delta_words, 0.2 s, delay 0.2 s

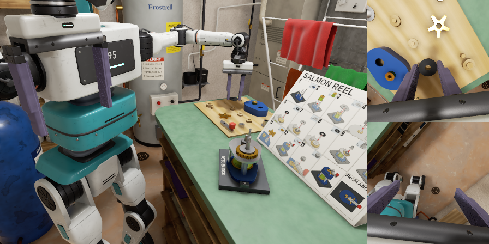R -194 186 398, 0 100 0, -53 0 -85, 128. L 246 400 1056, 0 100 -1, -99 0 14, 42. Base. Camera 476, 1 45 89, 100 -1 0

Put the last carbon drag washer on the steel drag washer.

R right 0 L left 10 up 47 near 75 tipaway 0 close 13 B500500500
